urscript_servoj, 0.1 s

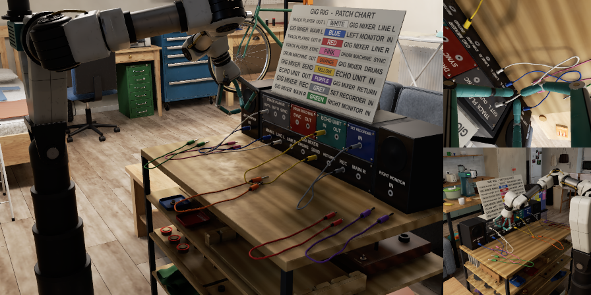R joints 104 22 -115 107 69 -65 -25, 651 9 136, 41 2 -91, -43 89 -18, 16, tips 0 -15 167, 12 7 167, -13 7 167. Torso joints 410. Base. Camera -212 -1421 569, 45 84 -31, 88 -48 -2
servoj([1.8088, 0.3789, -2.0107, 1.8681, 1.2079, -1.1355, -0.4399])
rq_move(231)
set_thumb([0.000, -0.015, 0.167])
set_index([0.012, 0.007, 0.167])
set_middle([-0.013, 0.007, 0.167])
set_torso([0.410])
set_base([0.000, 0.000, 0.0000])

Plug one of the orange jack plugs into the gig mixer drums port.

servoj([1.8266, 0.5523, -2.0492, 2.0765, 1.1318, -1.1234, -0.4486])
set_index([0.013, 0.007, 0.167])
set_middle([-0.013, 0.007, 0.166])
set_base([0.000, 0.000, 0.0001])
